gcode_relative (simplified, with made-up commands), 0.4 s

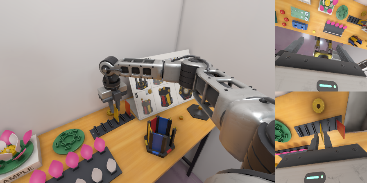R 521 -258 90, 0 0 -100, -5 -100 0, 18. L 400 140 469, 0 0 -100, 0 -100 0, 110. Base. Camera 109 -56 483, 65 -52 -55, -63 -78 0

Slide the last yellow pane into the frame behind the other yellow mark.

T1 G91 G1 X0.1 Y0.3 Z0.0 A0.0 B0.0 C0.0 S0.0
